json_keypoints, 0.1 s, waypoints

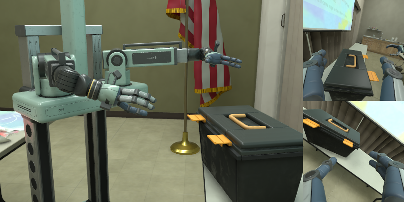R 625 -176 343, 62 70 -36, 75 -40 53, 80, tips 0 -50 146, 12 46 147, -12 46 147. L 530 385 430, 81 -58 -7, -57 -81 11, 126, tips 0 75 145, 12 -74 147, -12 -74 147. Camera 1283 -800 578, -69 68 -23, 70 71 -1
{"right": {"points": [550.8, -260.0, 386.1, 587.9, -156.4, 316.8, 662.7, -196.0, 369.5], "thumb": [0.0, -50.4, 146.2], "index": [11.5, 46.3, 146.7], "middle": [-11.5, 46.3, 146.7]}, "left": {"points": [432.9, 454.9, 438.2, 488.7, 326.0, 438.1, 572.1, 444.8, 421.7], "thumb": [0.0, 75.2, 145.4], "index": [11.5, -74.1, 146.5], "middle": [-11.5, -74.1, 146.5]}}

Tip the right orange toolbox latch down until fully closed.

{"right": {"points": [596.2, -197.2, 390.4, 630.1, -111.9, 297.0, 704.5, -126.7, 369.3], "thumb": [0.0, -52.3, 145.3], "index": [11.5, 51.3, 146.7], "middle": [-11.5, 51.3, 146.7]}, "left": {"points": [433.3, 454.9, 438.2, 489.0, 326.0, 438.1, 572.4, 444.8, 421.7]}}
